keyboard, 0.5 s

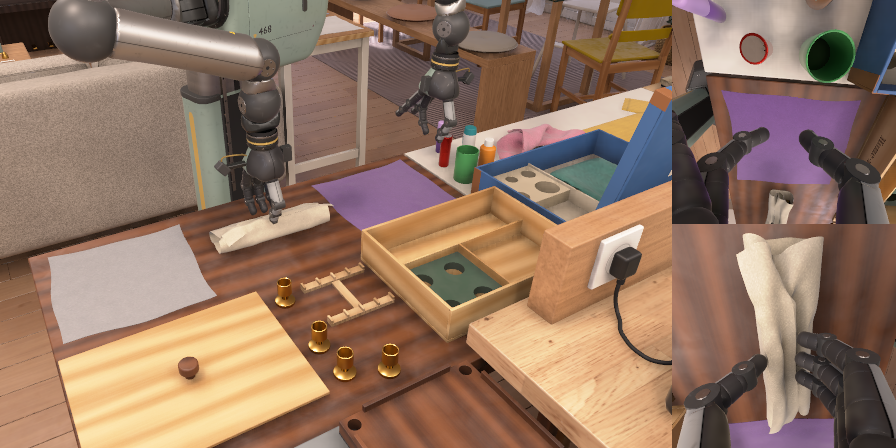R -136 649 1036, 1 100 0, -51 0 86, 28, tips 0 -27 144, 23 22 146, 0 19 146, -23 18 146. L 223 579 1265, -8 100 -5, 51 0 -86, 30, tips 0 25 144, 23 -102 129, 0 -23 147, -23 -102 129. Base. Camera 1505, 0 55 84, 100 0 0

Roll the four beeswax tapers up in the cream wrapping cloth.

R> d1 r4 thumb 0 0 2 index 0 1 1 middle 0 4 1 ring 0 6 1
